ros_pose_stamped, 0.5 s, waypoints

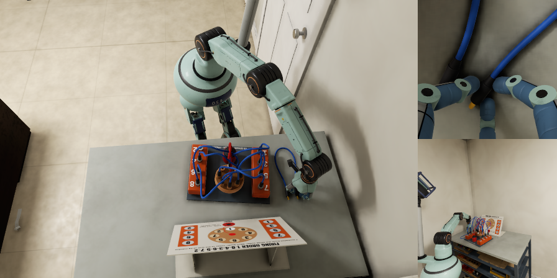R 658 53 15, 0 0 -100, 39 92 0, 19, tips 0 -18 147, 14 8 147, -16 9 147. Base. Camera 875 -464 1213, -44 22 -87, 45 89 0
pose: {position: {x: 0.6580, y: 0.0526, z: 0.0147}, orientation: {x: 0.197, y: 0.980, z: -0.001, w: 0.001}}
gripper: {position: 0.0191}
thumb: {thumb_x: 0.0000, thumb_y: -0.0185, thumb_z: 0.1466}
index: {index_x: 0.0136, index_y: 0.0080, index_z: 0.1466}
middle: {middle_x: -0.0158, middle_y: 0.0094, middle_z: 0.1465}
base: {forward: 0.0000, left: 0.0000, turn_left: 0.000}

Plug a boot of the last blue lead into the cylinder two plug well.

pose: {position: {x: 0.6580, y: 0.0522, z: 0.0118}, orientation: {x: 0.197, y: 0.980, z: -0.002, w: -0.001}}
gripper: {position: 0.0324}
thumb: {thumb_x: 0.0000, thumb_y: 0.0177, thumb_z: 0.1206}
index: {index_x: -0.0267, index_y: -0.0158, index_z: 0.1064}
middle: {middle_x: 0.0251, middle_y: -0.0144, middle_z: 0.1079}
base: {forward: -0.0001, left: -0.0002, turn_left: 0.000}
